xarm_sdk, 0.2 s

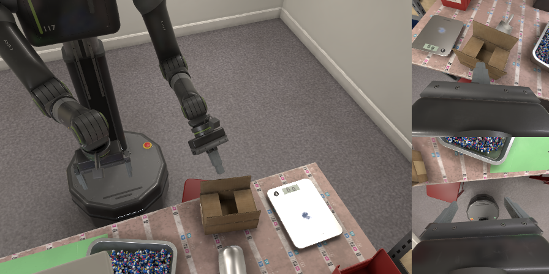R 588 -9 225, 0 0 -100, 0 -100 0, 110. L 606 318 135, 75 15 -64, 19 -98 0, 0. Camera 1187 46 1044, -60 23 -76, 34 94 2
right.set_servo_cartesian([587.9, -9.0, 224.6, 179.9, 0.1, 0.0])
right.set_gripper_position(850)
left.set_servo_cartesian([605.6, 318.3, 135.1, 179.9, -50.2, 11.1])
left.set_gripper_position(0)

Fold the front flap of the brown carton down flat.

right.set_servo_cartesian([588.0, -8.9, 224.6, 179.9, 0.1, 0.0])
left.set_servo_cartesian([597.3, 330.3, 118.3, 180.1, -54.6, 10.9])
left.set_gripper_position(1)
